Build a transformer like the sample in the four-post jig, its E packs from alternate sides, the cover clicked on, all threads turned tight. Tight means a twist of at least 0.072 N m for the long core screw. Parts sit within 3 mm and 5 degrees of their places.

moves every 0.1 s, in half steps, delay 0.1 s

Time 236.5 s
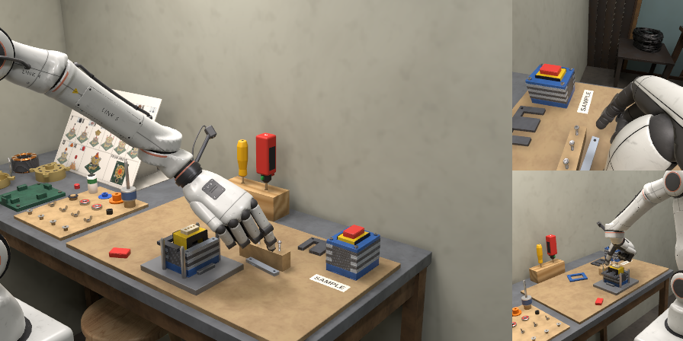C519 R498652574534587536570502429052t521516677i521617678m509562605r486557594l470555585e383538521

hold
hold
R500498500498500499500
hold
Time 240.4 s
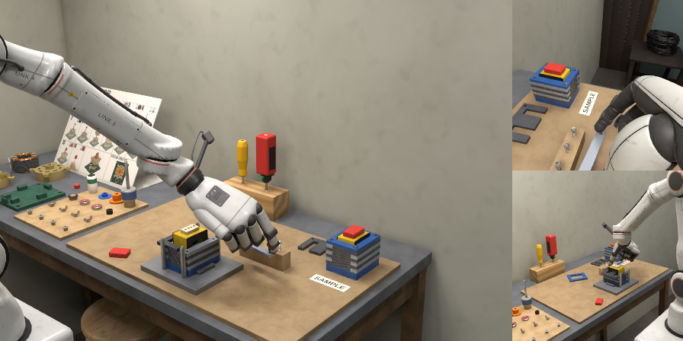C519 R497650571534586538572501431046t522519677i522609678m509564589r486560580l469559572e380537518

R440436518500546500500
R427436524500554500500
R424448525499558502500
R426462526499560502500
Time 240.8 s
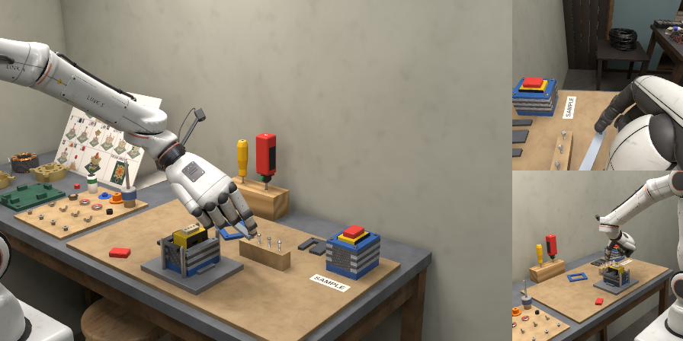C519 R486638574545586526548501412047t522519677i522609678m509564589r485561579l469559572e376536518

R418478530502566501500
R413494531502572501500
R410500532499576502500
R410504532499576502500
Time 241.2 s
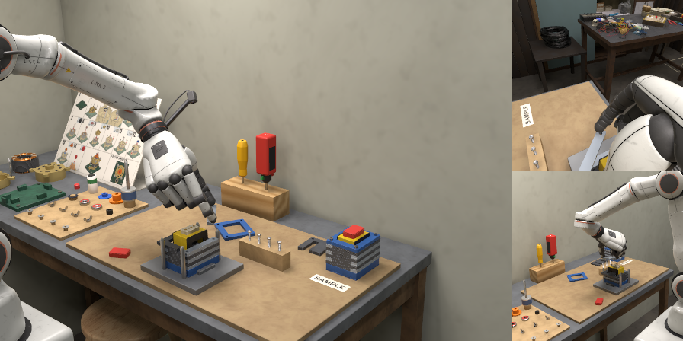C519 R468633578551586503502502400047t522519677i522609678m509564589r485561579l469559572e381539530

R418508530502572501500
R429516525502564501500
R452532514502544501500
R472548506500524500500
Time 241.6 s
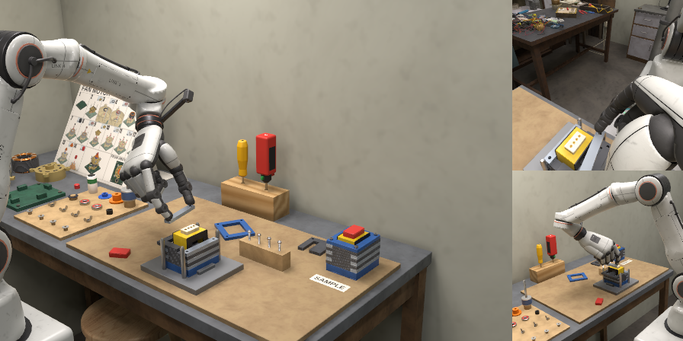C519 R450634584545586477451502413046t522519677i522609678m509564589r485561579l469559572e388545545

R488542500502510501500
R497528498
R499512497
hold
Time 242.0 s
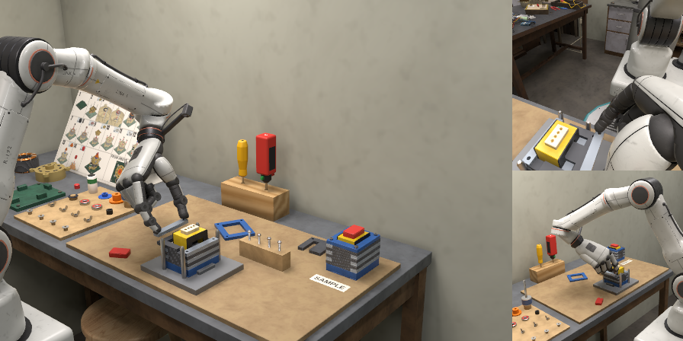C519 R446643585542586472442502419046t522519677i522609678m509564589r485561579l469559572e390548550

hold
hold
hold
R507502493497508498500t501518498i501483497
R512508489493512496500t501515498i501485498
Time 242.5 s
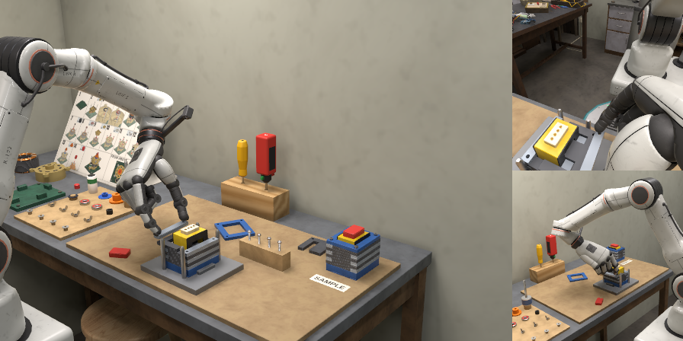C519 R446643585542587473442502419046t522519677i522609678m509564589r485561579l469559572e390548550

R511508490495508497500t501514498i501487498
R504504493t501513498i501488498
Rt500512499
R499500497500500500500t500511499i500489499
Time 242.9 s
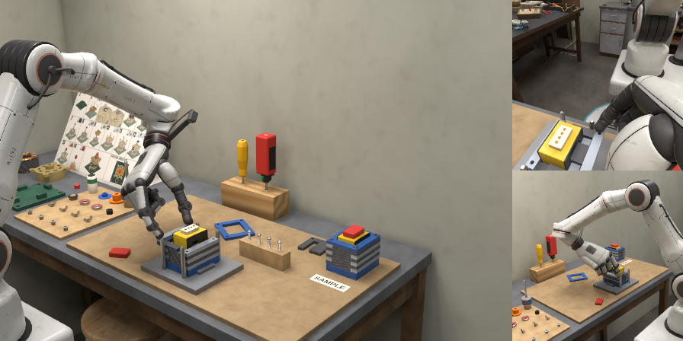C519 R449645583542585467437501422047t522519677i522609678m509564589r485561579l469559572e393550552

hold
Rt500511499
Rt500510499i501490498
Rt500507499i501495499m500499504r500499502l501499502
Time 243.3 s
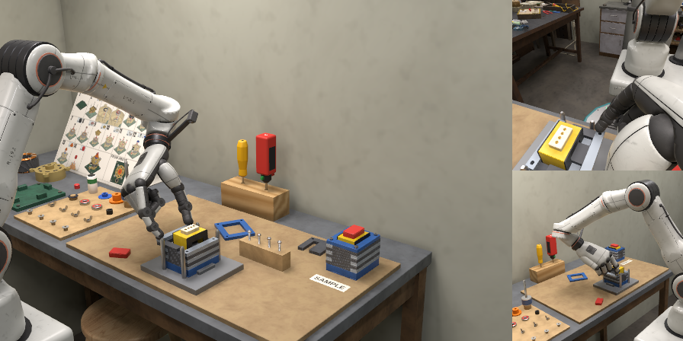C519 R449645583542585467437501422047t522519677i521609678m509564589r485561579l469559572e393550552

Rt500501500i500502500m500497510r500498505l501497508
Rt500497500i500507500m500501511r501495510l501499508
Rt500496500i500508500m500499511r500497510l501498509
Rm500500508r500499507l501499506
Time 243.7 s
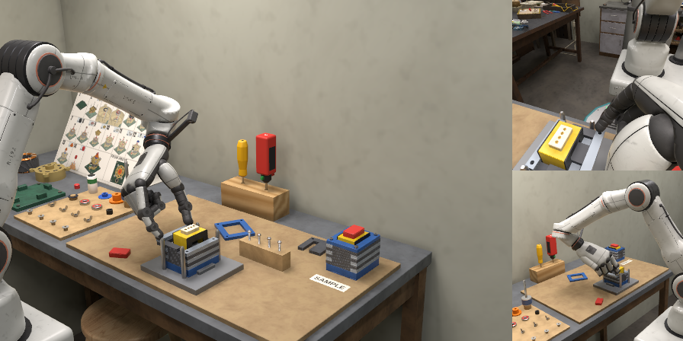C519 R449645583542585467437501422049t522518677i521614678m509563599r486557588l469557580e393550552

Ri500502500r500500503
Rr500501502
hold
R499494497r500500501
R498492499502502501500
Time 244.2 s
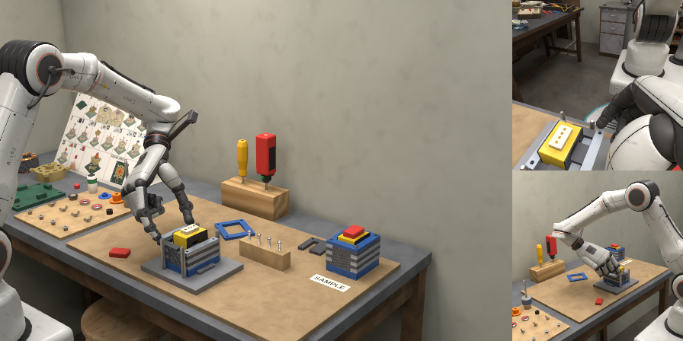C519 R449645583542585467437501422053t522515677i521617678m509562606r486557593l470556585e393550552

R496492507507506507500
R493498514513508516500t500503500i500497500
R490506515519504522500t500506500i500495500
R486516510521502523500i500495500
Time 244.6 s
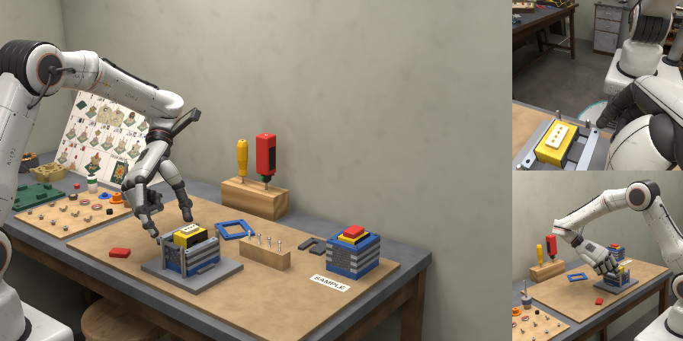C519 R447644585536589470435501424053t522516677i521617678m509562606r486557594l470556585e394550551

R493520503519500522500t500505500i500495500
R504522493516500520500t500504500i500496500
R510514488511500512500i500496500m500500499r500500499l500500499
R511504486t500501500i500499500r500501500l500499500
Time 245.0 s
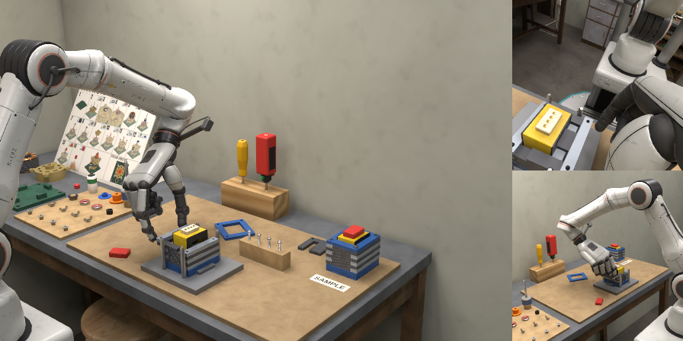C519 R445649587520596482434500425043t522522677i522610678m509562606r486557594l470556585e396550549

R511498486t500502500i500497500
R511498486t500501500i500501500r500500501
R513498487500500500500i500501500m500500501
R513498487l500501500
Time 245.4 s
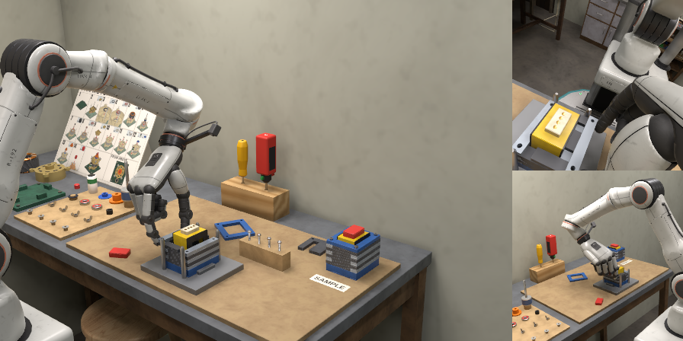C519 R448650585519597484434500425040t521524677i521608678m509562605r486557594l470555585e397549547

R509500489t501500500
R505500492
R502498494l501500500
hold
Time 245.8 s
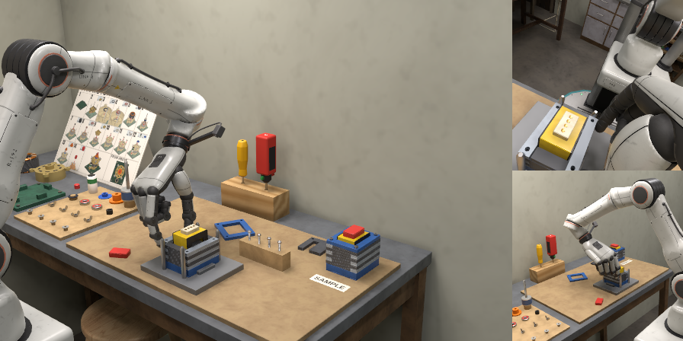C519 R450650583518597484434500425040t521524676i521609678m509562606r486557594l469556585e398549547

hold
hold
R496496502t501497500i500502499
R492494505i500502500
R492486505
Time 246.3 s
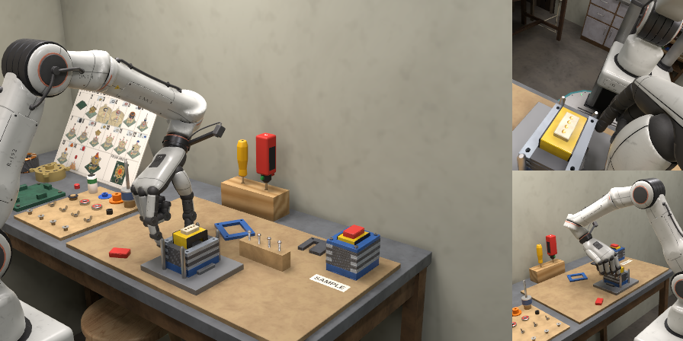C519 R450649583519597484434500425042t522523676i521610678m509562606r486557594l470556585e398549547

R497476501t500504500i500498500
R507452500500496500500t500510500i500491500
R519434500498490499500t500513500i500488500
R549440506498474496500t500512500i500489500
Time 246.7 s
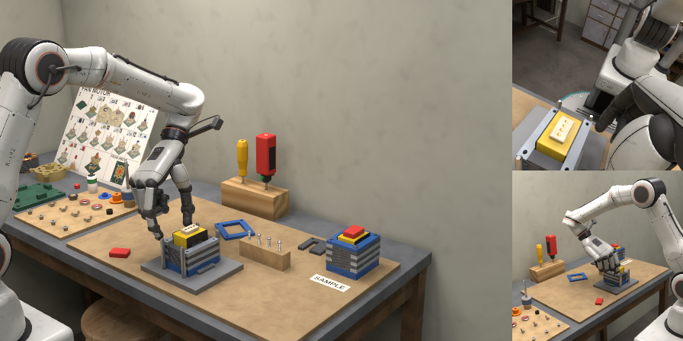C519 R450644584519597484435500424038t522526677i521608678m509562606r486557594l470556585e396548546

R582458510495456492500t500510500i500488500
R608480513493444488500t499510500i500488500
R624494514494434484500t499510500i500489500
R634500514496430483500t500510497i501489497m500500498r500500498l500500498
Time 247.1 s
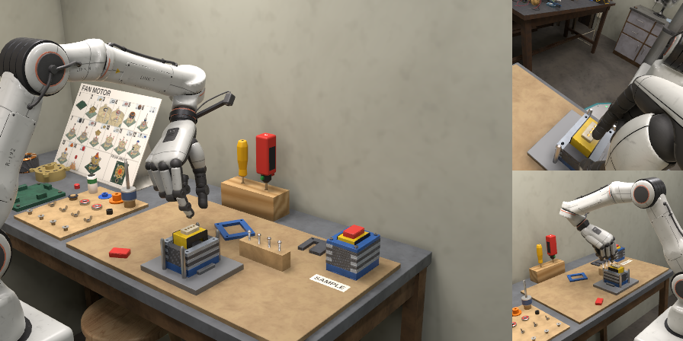C519 R470634587529595490465501406013t521542677i522590678m509562606r486557594l470556585e398549547

R633502512499430483500t500499500i500498500m500499500r500500499l500500499
R631508511502430482500t501500500i500499500
R628514512504430483500t502517495i503483494m500500498r500501498l500500499
R620534509505434484500t500501501i500501501m500501500r500500501l500500501
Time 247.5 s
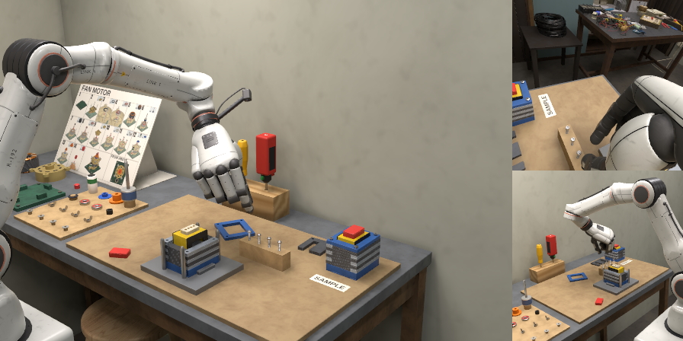C519 R495635590539592505509501400007t521546676i522585678m509561606r486557593l470556584e399549545

R612556508507440486500t500507498i501494498m500500499r499500500l501500500
R610572507509442487500t499492503i498510503m500500501r500500502l500500501
R605578507510444488500m500500501r500500501l500500501
R590574504509450489500
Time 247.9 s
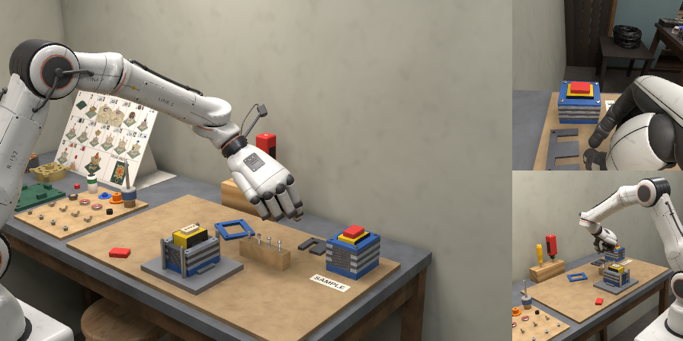C519 R521646594540588526552502415000t522553675i523578676m509562605r486557593l470556584e404549541

R558554502507468493500
R528526501505484496500t500499500
hold
R500502500
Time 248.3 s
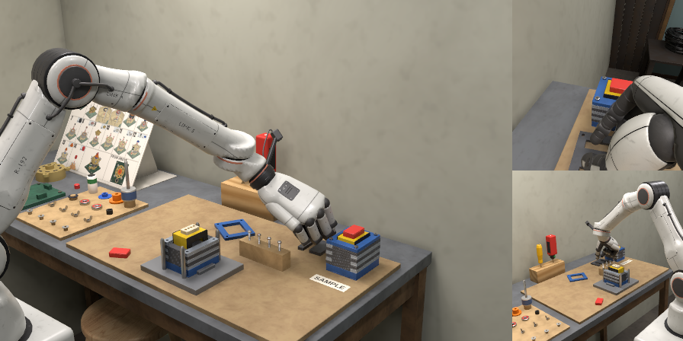C519 R535657596535585540572503431005t522548677i522585678m509562606r486557594l469556585e412553540

R498500499501500498500
hold
hold
hold
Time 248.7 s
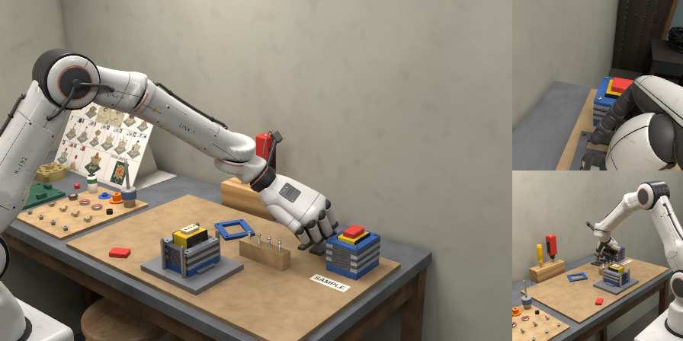C519 R535658596535585540573503431005t521547677i522585678m509562606r486557594l469556585e412553540

R499516502
R499530504
R498530503
R497516501
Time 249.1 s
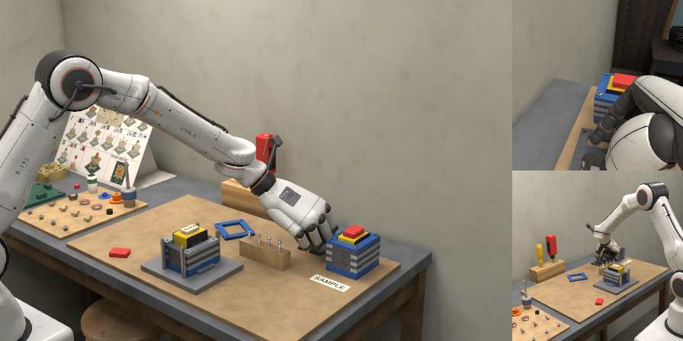C519 R535661596535585540572503431005t522547677i522585678m509562606r486557594l469556585e414555541

R498506499
hold
hold
Rt499503500i500499501
Rt499505500i500497501
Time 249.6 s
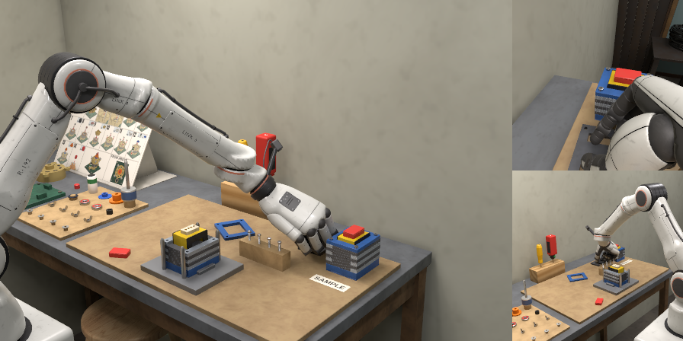C519 R535663596535584540572503431005t522547677i522585678m509562606r486557594l469556585e415555541

Rt499505500i500496500
Rt499506500i501493500
Rt499505500i501493500
Rt499503499i501492499
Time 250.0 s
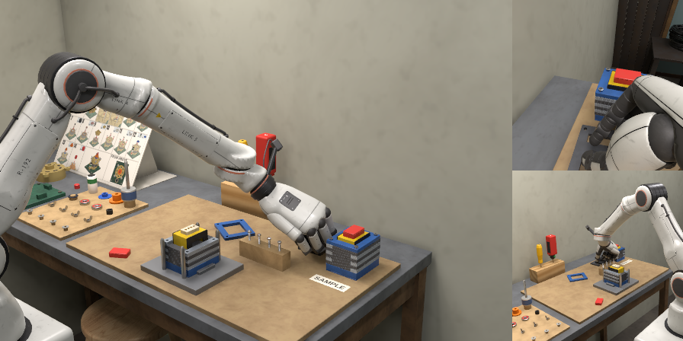C519 R536663596535584541572503431000t522552677i523581679m509562606r486557594l469556585e414555541

Rt499506498
Rt500513495i502488495m500500496r500500496l501500497
Rt501521493i503481492m500499495l501501496
Rt501523492i503479491m500500495r500500496
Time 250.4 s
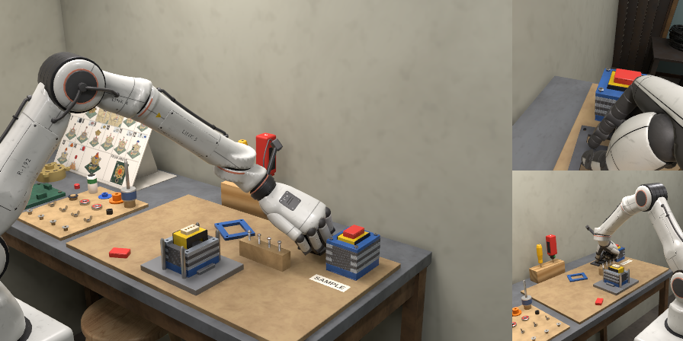C519 R536663597535584541572503431000t522551677i523579679m509562603r486557592l470556583e414555541

Rm500500495r500500496l501501496
Ri504479492m500500496r500500496
Rm500500496r500501496l501501497
Rm500500496r500501496l500501497
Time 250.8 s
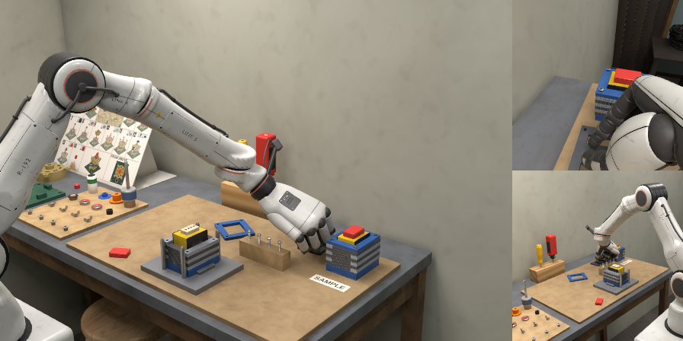C519 R535663597535584541572503431000t522551677i523579679m509562597r486557587l470557578e414555541

Rm500500496r499501496l500501497
Rm500500496r499501496l500501497
R498500499m500501496r499501497l500501497
R498494499
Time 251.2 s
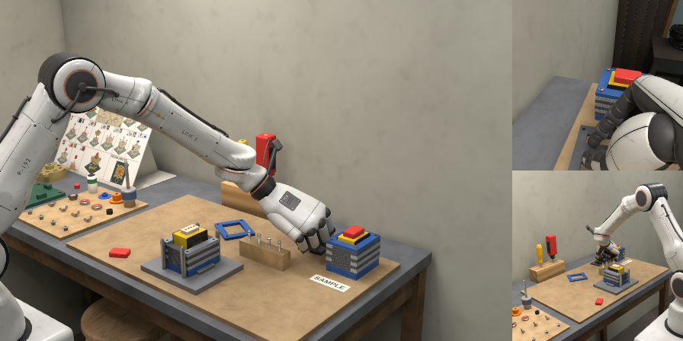C519 R535663597535584541572503431000t523552677i524579679m509563591r486558581l469559574e414555541

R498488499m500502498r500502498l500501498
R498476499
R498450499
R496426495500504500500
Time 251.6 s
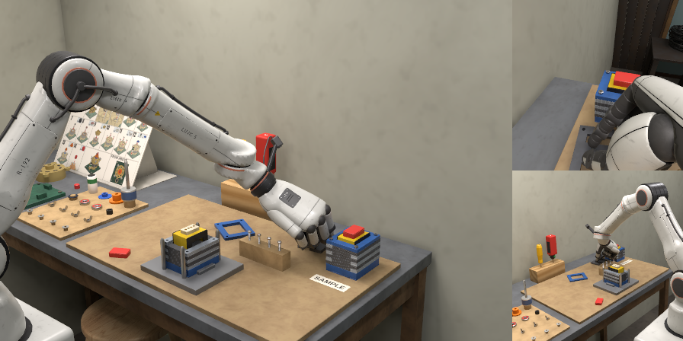C519 R535658596535585540572503431000t521552677i524579679m509564589r486560580l469560572e413554540

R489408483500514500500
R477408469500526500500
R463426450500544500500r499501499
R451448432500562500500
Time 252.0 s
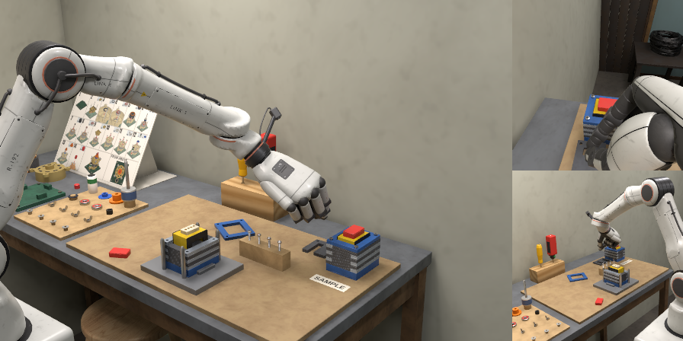C519 R532641591541584535562503422000t520558675i525573677m509564589r486560580l469560572e407549537

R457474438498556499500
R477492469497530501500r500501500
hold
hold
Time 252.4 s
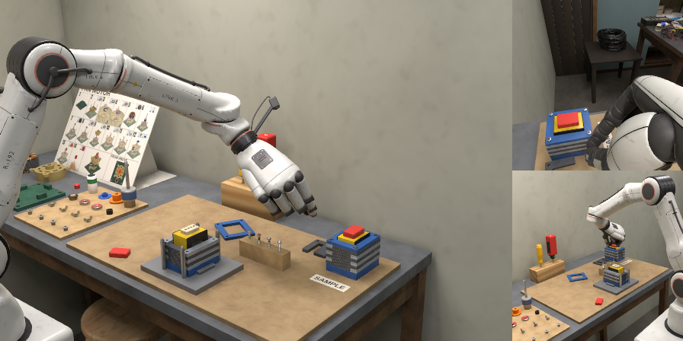C519 R526636581550584521535503406000t520558675i525573677m509564589r485561579l469560572e403547537

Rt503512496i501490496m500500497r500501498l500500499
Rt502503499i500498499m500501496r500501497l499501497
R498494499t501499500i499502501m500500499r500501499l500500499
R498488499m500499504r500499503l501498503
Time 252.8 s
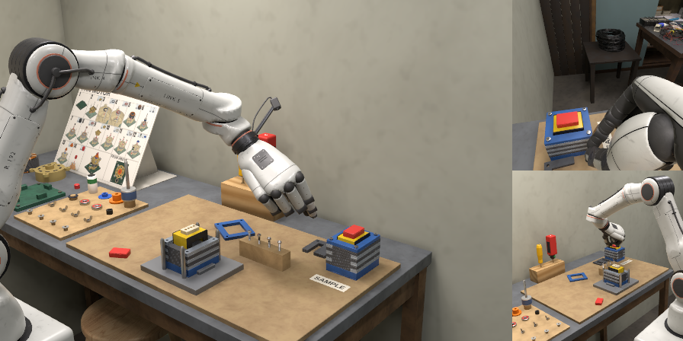C519 R526637581549585521535503406000t520557675i524574677m509565586r486562577l468561570e404548538

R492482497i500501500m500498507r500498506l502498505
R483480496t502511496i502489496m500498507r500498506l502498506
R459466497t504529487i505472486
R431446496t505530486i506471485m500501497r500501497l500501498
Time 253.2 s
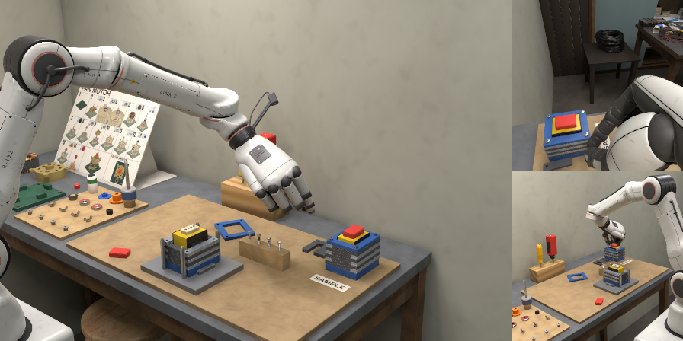C519 R522632581549585521535503406000t520558675i524573677m509562595r486560584l469557577e400545535

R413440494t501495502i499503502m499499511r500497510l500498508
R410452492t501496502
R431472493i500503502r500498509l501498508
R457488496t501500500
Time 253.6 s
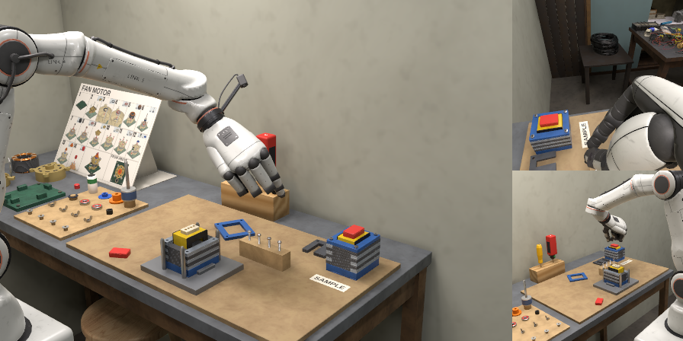C519 R506622580550584521535503406000t520555676i523576679m508561604r486557593l469555584e389540529

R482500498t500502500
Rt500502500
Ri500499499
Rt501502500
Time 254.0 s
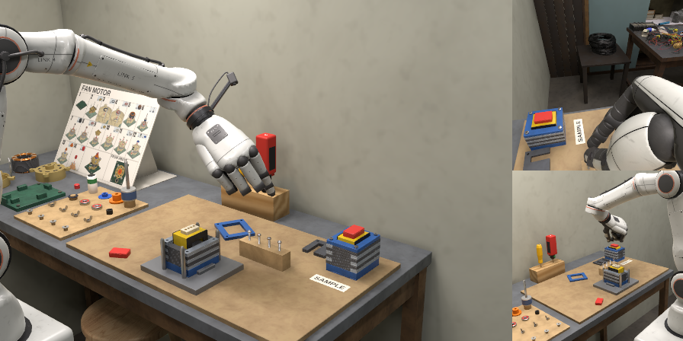C519 R502622579549585521535503406000t521556676i524576679m508561605r486557594l470555585e386539527

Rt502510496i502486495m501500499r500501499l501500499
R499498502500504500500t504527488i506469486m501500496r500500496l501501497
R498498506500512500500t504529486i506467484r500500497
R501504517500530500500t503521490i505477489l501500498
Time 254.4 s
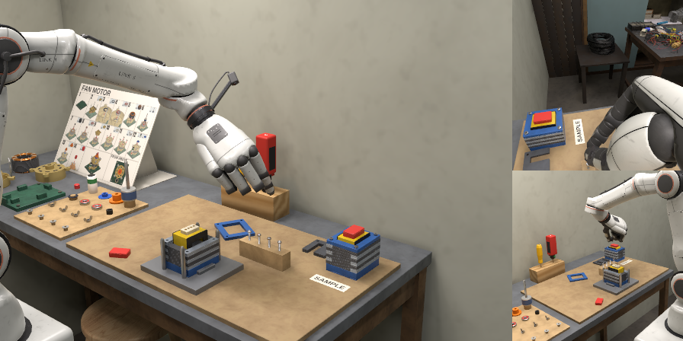C519 R502622580550585520533503406000t521558675i524573678m509562603r486557591l470556582e386539527

R502510530499552502500t501498497i501502498m500500501r500500501l500500501
R504524538499562502500t500477501i498526502m500500503r499500503l500500503
R505538537501562503500t500472502i498532502
R505548532501558503500i498525502m499500502
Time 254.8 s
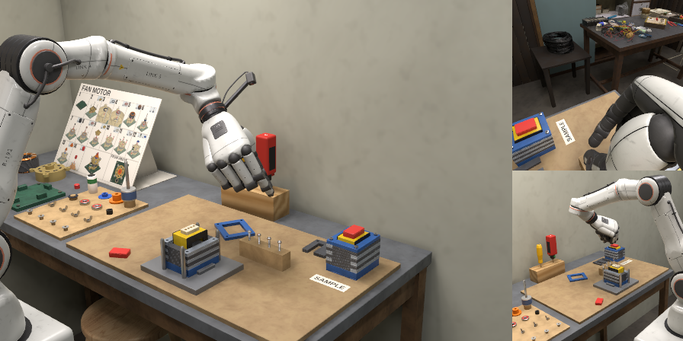C519 R503625585552585500496502400008t521545675i523588678m509561604r486557593l470556584e397547541

R504550531500554500500t500491501
R503552528500550500500
R505550525502548501500t500501500
R506550520502544501500
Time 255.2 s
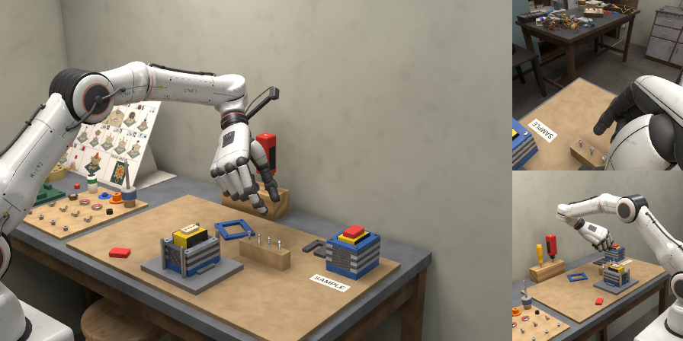C519 R504637591546586478453502412031t521530676i522604679m508561605r485557594l470556584e417571562

R504540517502534501500
R502528511500520500500
R502512504501510498500
hold
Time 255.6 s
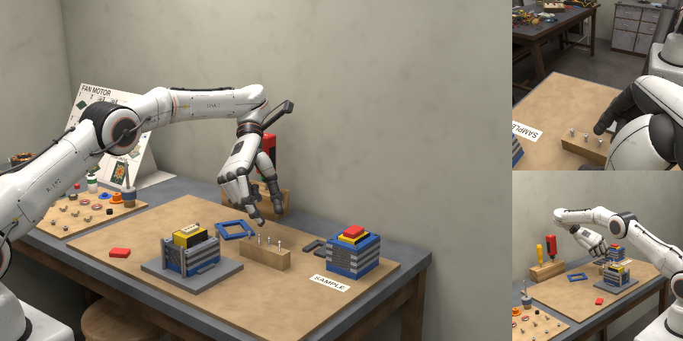C519 R504643594540586470438502422031t521531676i522604679m508561605r485557594l470556584e424585567

Rt500501501
hold
hold
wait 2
R497498498
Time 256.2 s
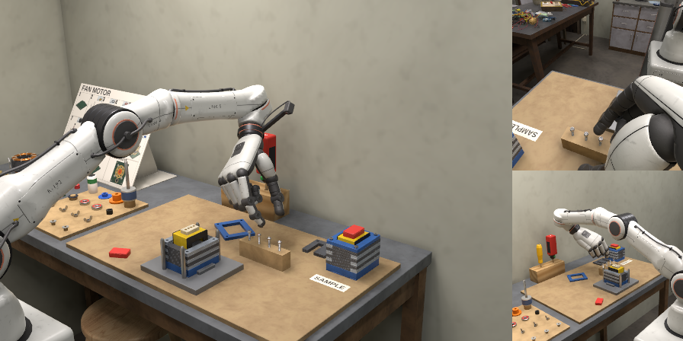C519 R504643594541586470438503422030t521532677i522604679m508561605r485557594l470556584e424586567

hold
hold
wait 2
B505494500
B514483500
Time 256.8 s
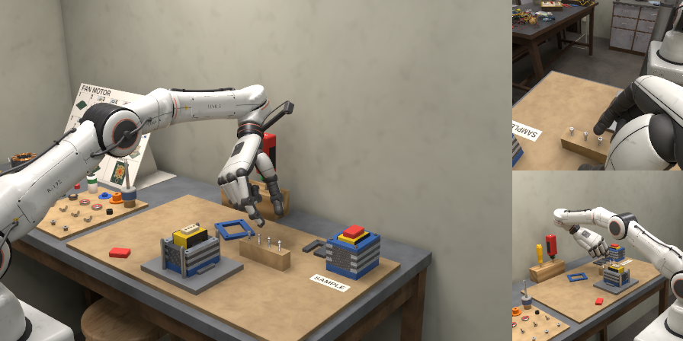C519 R504643594541586470438503422030t521532677i522604679m508561605r485557594l470556584e424585567

B524470499
B531462499
B534458499
B531461499
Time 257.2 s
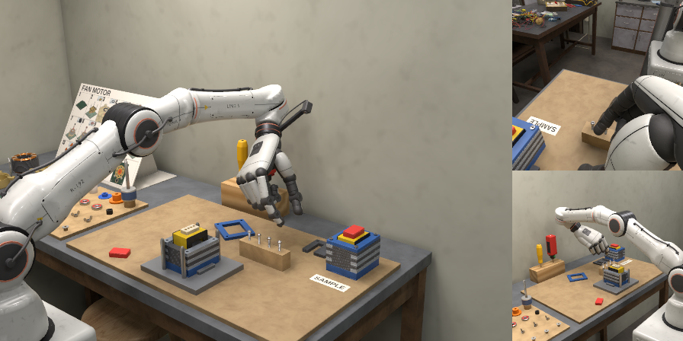C519 R521643594541586470438503422030t521532677i522604679m508561605r485557594l470556584e444585567

B525469499
B517480500
hold
hold
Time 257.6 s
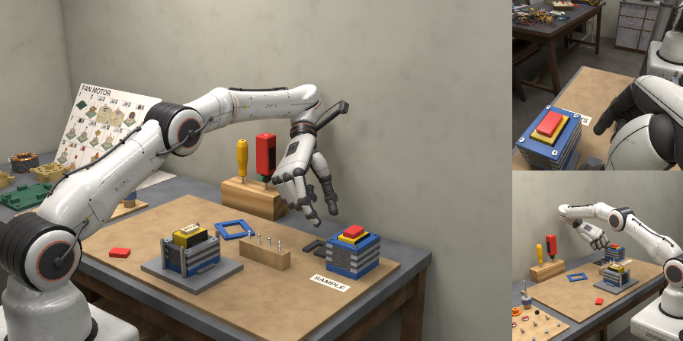C519 R537644594540587470437502422030t521532677i522604679m508561605r485557594l470556584e456585567

hold
hold
hold
hold
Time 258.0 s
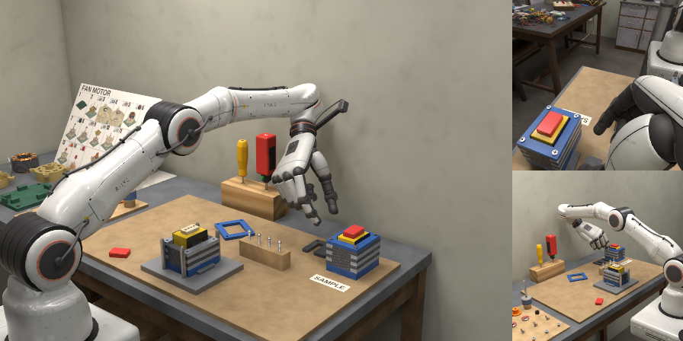C519 R536643594541586470437503422030t521532677i522604679m508561605r485557594l470556584e456585567

hold
R499508497
R499524497
R499548497
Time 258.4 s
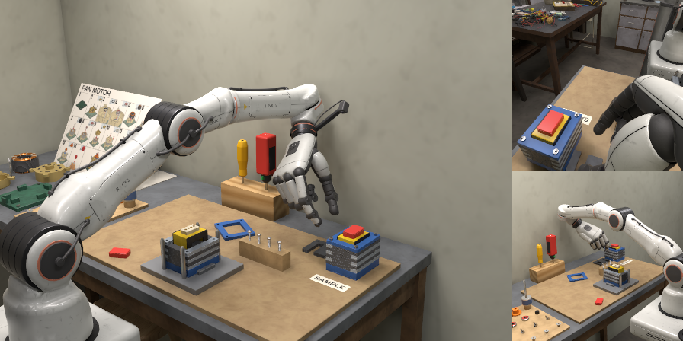C519 R536644594541586470437503422030t521532677i522604679m508561605r485557594l470556584e456585568

R500560500
R500552500
R498532499
R499512497
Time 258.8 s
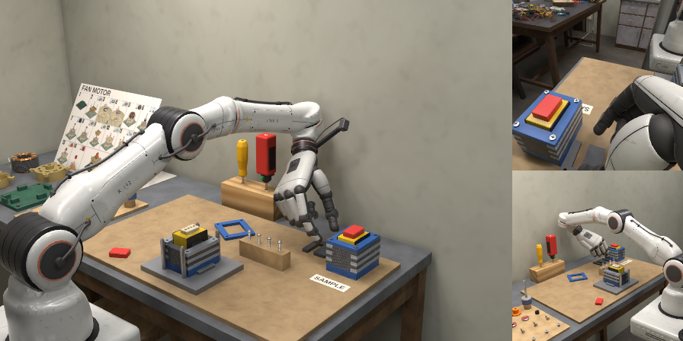C519 R537655594540586470437502422030t521532677i522604679m508561605r485557594l470556584e457588568

hold
R498498499502498501500
hold
hold
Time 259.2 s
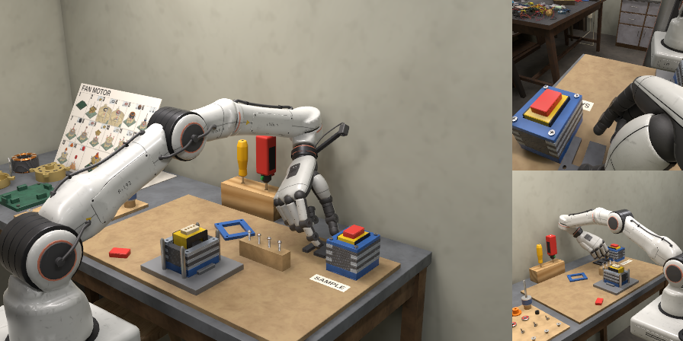C519 R537657594541586470438502422030t521532677i522604679m508561605r485557594l470556584e457588568

R499516502
R499532504
R499532502
R498516499
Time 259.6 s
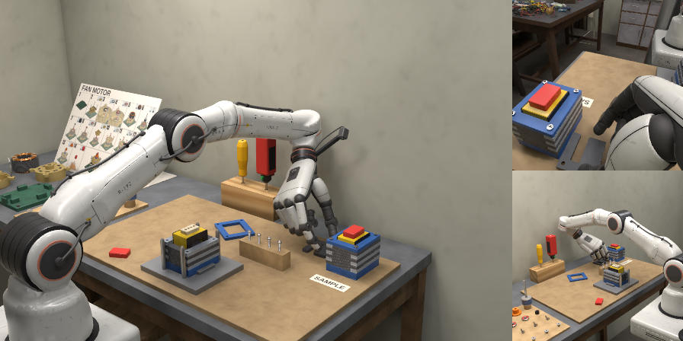C519 R537662595540587470438502422030t521532677i522604679m508561605r485557594l470556584e458590569

R499504497
R498500499
Rt500500499
Rt500504500i499496500
Rt500505500i500494500
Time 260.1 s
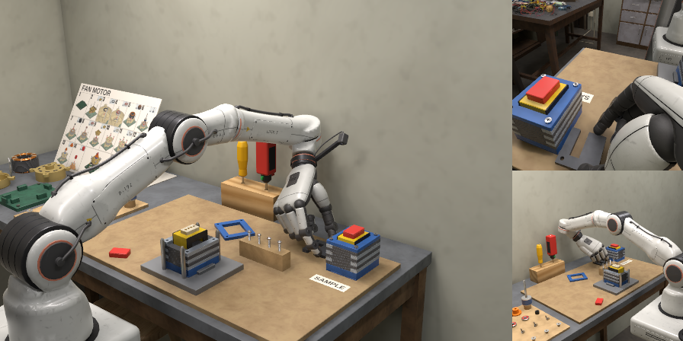C519 R537663595541587471438503422029t522532677i522604679m508561605r485557594l470556584e458590569

Ri500498499
Rt500505500i500498499
Rt499505499
Rt499505500
Rt499503499i500496499
